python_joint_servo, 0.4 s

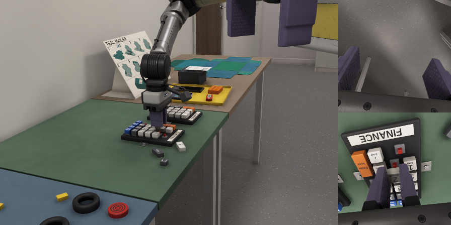R joints 69 77 -109 121 63 -60 97, 331 -397 821, 0 0 -100, 71 70 0, 17. L joints 102 51 -85 125 105 -97 76, 402 200 1155, 0 0 -100, 0 -100 0, 94. Torso joints 363. Camera 677 563 1207, -35 -88 -33, -92 38 -4
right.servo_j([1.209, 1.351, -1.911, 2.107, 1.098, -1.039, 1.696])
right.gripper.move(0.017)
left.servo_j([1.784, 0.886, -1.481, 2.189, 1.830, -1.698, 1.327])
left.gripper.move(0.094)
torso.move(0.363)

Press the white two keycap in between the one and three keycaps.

right.servo_j([1.171, 1.322, -1.920, 2.075, 1.066, -1.003, 1.715])
right.gripper.move(0.010)
